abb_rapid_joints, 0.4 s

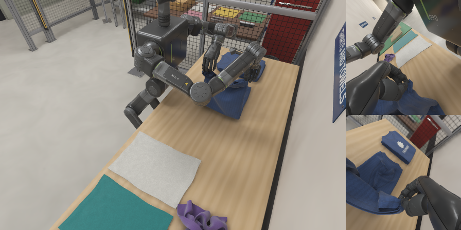R joints 76 9 -55 80 82 -92 -26, 467 45 1084, 0 -13 -99, 0 99 -13, 0, tips 12 51 119, 20 57 125, 3 58 126, -12 51 121, -27 52 109. L joints 68 47 -55 141 94 -68 0, 243 45 1083, 0 -14 -99, 0 99 -14, 0, tips 18 -51 120, 23 -60 127, 5 -54 125, -13 -49 122, -28 -51 109. Torso joints 343. Base. Camera 573 -943 1761, -34 61 -72, 87 48 0
T_ROB_R: MoveAbsJ [76.4,9.3,-54.8,80.0,81.9,-92.1,-25.8], vmax, fine, tool0;
T_ROB_R: g_MoveTo 0.0;
T_ROB_R: Set_thumb [12.3,50.8,119.3];
T_ROB_R: Set_index [20.5,57.2,125.1];
T_ROB_R: Set_middle [2.9,57.8,126.0];
T_ROB_R: Set_ring [-12.4,50.9,121.5];
T_ROB_R: Set_little [-27.3,52.5,108.9];
T_ROB_L: MoveAbsJ [67.9,47.0,-55.1,140.8,93.7,-68.3,-0.1], vmax, fine, tool0;
T_ROB_L: g_MoveTo 0.0;
T_ROB_L: Set_thumb [17.9,-50.6,119.8];
T_ROB_L: Set_index [23.0,-59.7,126.6];
T_ROB_L: Set_middle [4.9,-53.6,124.8];
T_ROB_L: Set_ring [-12.7,-49.0,121.8];
T_ROB_L: Set_little [-28.0,-50.7,109.1];
Set_torso [343.2];
Set_base [0.0,0.0,0.0];

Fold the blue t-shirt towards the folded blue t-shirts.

T_ROB_R: MoveAbsJ [77.1,8.0,-55.1,79.0,81.5,-92.2,-25.2], vmax, fine, tool0;
T_ROB_R: Set_thumb [20.4,78.0,101.3];
T_ROB_R: Set_index [19.8,34.1,114.0];
T_ROB_R: Set_middle [4.7,43.3,118.8];
T_ROB_R: Set_little [-27.2,52.5,108.9];
T_ROB_L: MoveAbsJ [67.5,49.0,-53.8,140.9,95.8,-68.1,-1.8], vmax, fine, tool0;
T_ROB_L: Set_thumb [20.9,-78.3,101.6];
T_ROB_L: Set_index [19.0,-31.5,113.3];
T_ROB_L: Set_middle [5.1,-42.8,119.4];
T_ROB_L: Set_ring [-12.7,-48.9,121.8];
T_ROB_L: Set_little [-27.9,-50.7,109.1];
Set_base [0.1,0.0,0.0];
